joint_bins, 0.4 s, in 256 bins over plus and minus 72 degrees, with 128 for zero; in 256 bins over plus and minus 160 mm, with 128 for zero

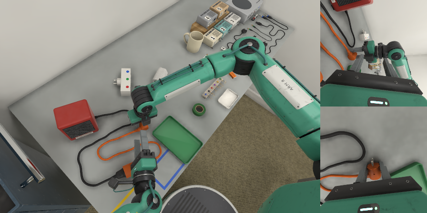R joints 88 27 -108 90 89 -71 -94, 612 -109 19, -1 0 -100, -39 -92 0, 36. L joints 92 29 -126 126 -27 -61 9, 540 -21 149, 75 -64 -15, -10 -34 94, 60. Torso joints 608. Camera 399 126 764, 25 -42 -87, -75 -66 10

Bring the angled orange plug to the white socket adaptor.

128 128 128 129 127 128 129 61 128 128 128 128 128 128 128 138 128
